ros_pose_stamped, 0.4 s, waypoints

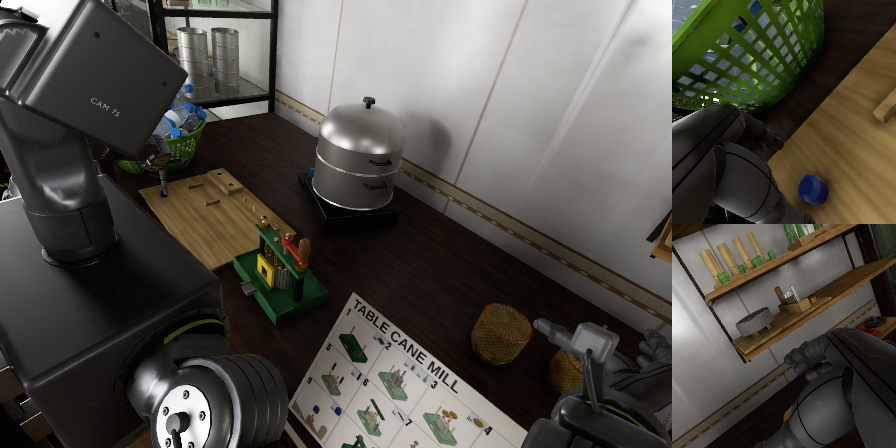R 341 -440 496, 81 47 -33, 53 -84 10, 81, tips 13 -10 103, 18 89 104, 3 90 105, -11 90 102, -24 88 86. L 449 705 56, 0 0 -100, -27 -96 0, 55, tips 12 8 104, 13 -82 106, 5 -36 63, -8 -34 55, -18 -33 50. Base. Camera -15 -360 752, 66 46 -59, 65 -75 14
right_pose: {position: {x: 0.3406, y: -0.4399, z: 0.4960}, orientation: {x: -0.776, y: -0.255, z: -0.564, w: 0.120}}
right_gripper: {position: 0.0806}
right_thumb: {thumb_x: 0.0125, thumb_y: -0.0104, thumb_z: 0.1033}
right_index: {index_x: 0.0177, index_y: 0.0890, index_z: 0.1043}
right_middle: {middle_x: 0.0033, middle_y: 0.0896, middle_z: 0.1053}
right_ring: {ring_x: -0.0105, ring_y: 0.0899, ring_z: 0.1022}
right_little: {little_x: -0.0237, little_y: 0.0879, little_z: 0.0858}
left_pose: {position: {x: 0.4495, y: 0.7051, z: 0.0565}, orientation: {x: -0.990, y: 0.138, z: -0.002, w: 0.001}}
left_gripper: {position: 0.0548}
left_thumb: {thumb_x: 0.0125, thumb_y: 0.0085, thumb_z: 0.1038}
left_index: {index_x: 0.0126, index_y: -0.0816, index_z: 0.1059}
left_middle: {middle_x: 0.0051, middle_y: -0.0363, middle_z: 0.0628}
left_ring: {ring_x: -0.0083, ring_y: -0.0341, ring_z: 0.0551}
left_little: {little_x: -0.0180, little_y: -0.0327, little_z: 0.0499}
base: {forward: 0.0000, left: 0.0000, turn_left: 0.000}

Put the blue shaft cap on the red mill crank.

right_pose: {position: {x: 0.3405, y: -0.4399, z: 0.4960}, orientation: {x: -0.775, y: -0.255, z: -0.565, w: 0.120}}
right_thumb: {thumb_x: 0.0125, thumb_y: -0.0103, thumb_z: 0.1033}
left_pose: {position: {x: 0.4487, y: 0.7048, z: 0.0296}, orientation: {x: -0.990, y: 0.138, z: -0.002, w: 0.001}}
left_gripper: {position: 0.0308}
left_thumb: {thumb_x: 0.0127, thumb_y: -0.0087, thumb_z: 0.1046}
left_index: {index_x: 0.0128, index_y: -0.0640, index_z: 0.1054}
left_middle: {middle_x: 0.0057, middle_y: -0.0362, middle_z: 0.0630}
left_ring: {ring_x: -0.0083, ring_y: -0.0340, ring_z: 0.0545}
left_little: {little_x: -0.0178, little_y: -0.0327, little_z: 0.0500}
base: {forward: -0.0001, left: 0.0002, turn_left: 0.000}
